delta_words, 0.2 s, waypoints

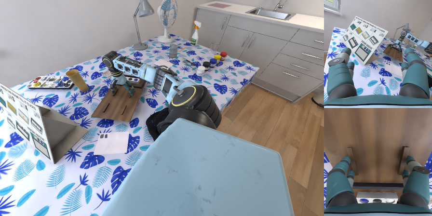R -258 509 533, -1 100 0, -99 -1 16, 112, tips 19 -66 130, 19 66 130, -19 66 130, -19 -66 131. L -428 330 -89, -21 7 98, 92 -32 22, 112, tips 19 66 131, 19 -66 131, -19 -66 131, -19 66 131. Base. Head -67 52. Camera 566, 0 79 61, 100 0 0

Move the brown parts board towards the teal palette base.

R right 20 up 1 away 8 cw 11 close 11t500512503i500479505m500478505r500521505 L near 1 tipaway 0 B500500500 E501500
